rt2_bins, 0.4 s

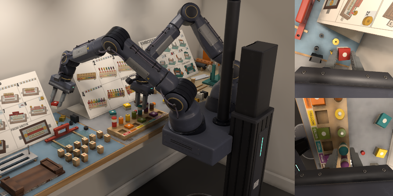R 350 127 76, 5 5 -100, 100 0 5, 32. L 621 419 108, 22 31 -93, 89 32 32, 34. Base. Camera -777 1362 840, 61 -69 -40, -75 -66 1

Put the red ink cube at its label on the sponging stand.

0 133 123 157 127 130 125 182 70 85 127 128 130 84 199 128 128 128
